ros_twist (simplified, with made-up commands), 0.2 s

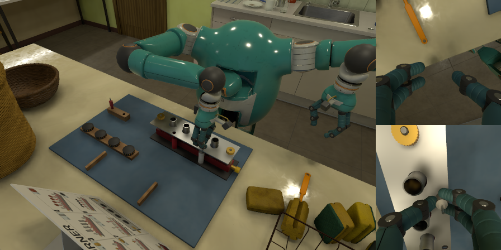R 434 -39 115, 4 -2 -100, 95 -32 5, 2, tips 0 -9 144, 12 8 146, -12 11 145. L 316 313 189, -1 0 -100, -64 -77 1, 37, tips 0 28 146, 12 -27 147, -12 -26 146. Base. Camera 970 66 683, -71 -21 -67, -31 95 2

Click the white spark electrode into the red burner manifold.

right_twist: {linear: {x: -0.001, y: 0.001, z: -0.007}, angular: {x: 0.00, y: 0.00, z: 0.00}}
right_gripper: {position: 0.000}
right_thumb: {thumb_x: 0.000, thumb_y: 0.000, thumb_z: 0.000}
right_index: {index_x: 0.000, index_y: 0.000, index_z: 0.000}
right_middle: {middle_x: 0.000, middle_y: 0.000, middle_z: 0.000}
left_twist: {linear: {x: 0.000, y: 0.000, z: 0.000}, angular: {x: 0.00, y: 0.00, z: 0.00}}
left_gripper: {position: 0.037}
left_thumb: {thumb_x: 0.000, thumb_y: 0.000, thumb_z: 0.000}
left_index: {index_x: 0.000, index_y: 0.000, index_z: 0.000}
left_middle: {middle_x: 0.000, middle_y: 0.000, middle_z: 0.000}
cmd_vel: {linear: {x: 0.000, y: 0.000}, angular: {z: 0.00}}
